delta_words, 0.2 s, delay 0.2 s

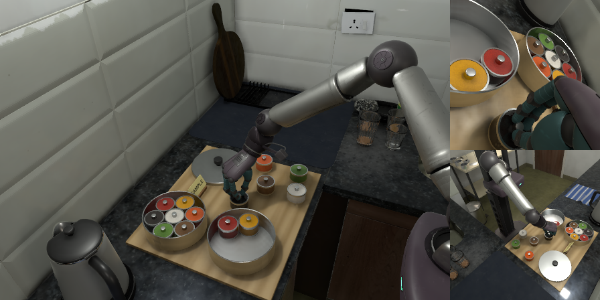R 5 767 785, 0 100 0, -88 0 -48, 5, tips 15 35 125, 25 55 126, 6 54 125, -10 40 65, -21 39 58. Base. Camera 834, -3 61 79, 100 5 0

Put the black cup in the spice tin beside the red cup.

R up 40 near 4 tipaway 0 close 5t501512496i498492498m500496498r500500496l501500496 B500500500
